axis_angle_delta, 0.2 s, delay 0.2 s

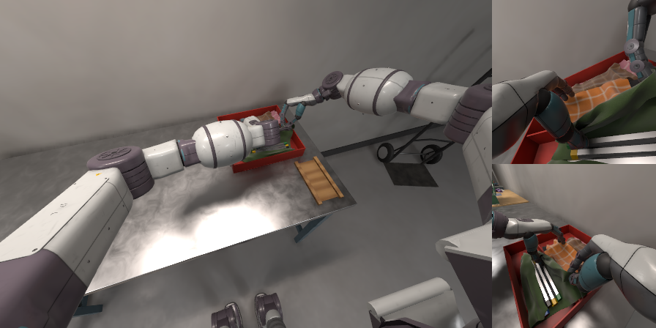R 740 -367 95, -32 40 -86, 78 63 0, 0, tips 22 54 151, 32 70 154, 6 67 153. L 746 -198 52, 26 -1 -97, -94 -25 -25, 100, tips 21 2 153, 30 -118 155, 6 -118 155. Base. Head -14 54. Camera 163 -18 673, 56 -14 -81, -25 -97 0

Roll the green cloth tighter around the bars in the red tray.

right position: 0.0 0.0 0.0; thumb: 0.3 2.4 -1.1; index: -0.2 -2.0 -0.9; middle: 0.0 -0.8 -0.4
left position: 0.1 0.6 0.4; rotation: 0.57 -0.78 -0.26 0.3; gripper: 10.0; thumb: -0.2 0.0 0.0; index: 0.0 0.0 0.0; middle: 0.0 0.0 0.0
base: 0.0 0.0 0.0
head: 0.1 0.0
